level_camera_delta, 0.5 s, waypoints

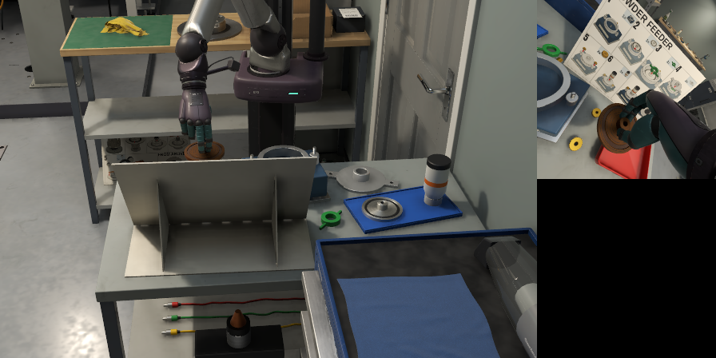R -162 805 1447, 0 100 0, 13 0 -99, 17, tips 15 30 124, 24 62 125, 6 63 125, -10 42 56, -22 41 51. Base. Camera 958, 0 53 85, 100 0 0

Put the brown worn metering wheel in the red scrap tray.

R399571485499504499485t502521493i498489496m499490496r500500500l501499501 B500500500
